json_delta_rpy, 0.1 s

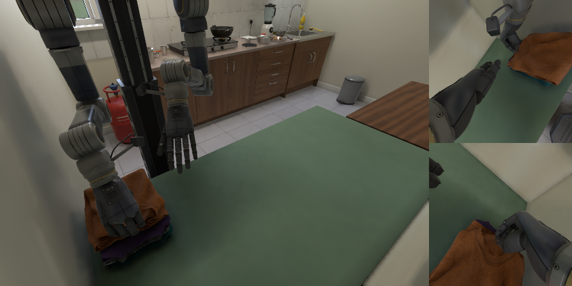R 495 -206 891, -4 5 -100, 100 7 -3, 0, tips 16 44 122, 21 57 125, 4 54 124, -12 52 122, -28 54 109. L 377 -28 962, 0 0 -100, -90 44 0, 30, tips 56 -104 74, 26 -143 97, 5 -154 102, -17 -145 97, -39 -119 90. Base. Camera 838 -180 1354, -67 42 -61, 54 84 -2

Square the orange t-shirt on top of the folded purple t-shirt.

{"right": {"position": {"x": 2.2, "y": -0.2, "z": 0.6}}}
